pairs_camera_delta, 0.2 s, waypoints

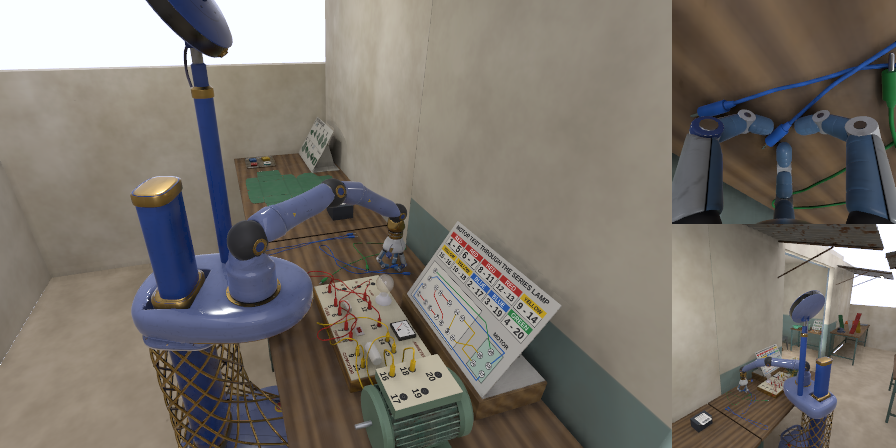R 233 179 1571, 0 88 48, -62 -38 69, 27, tips 0 -21 132, 19 11 132, -19 11 132. Base. Camera 909, 1 -88 -48

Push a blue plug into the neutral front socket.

position x=+0 y=+4 z=+2 rotation rx=+0.0 ry=+0.4 rz=+0.2 grip=-6 thumb thumb_x=+0 thumb_y=+5 thumb_z=+1 index index_x=-3 index_y=-2 index_z=+1 middle middle_x=+4 middle_y=-2 middle_z=+1 | base forward=+0 left=+0 turn_left=+0.0
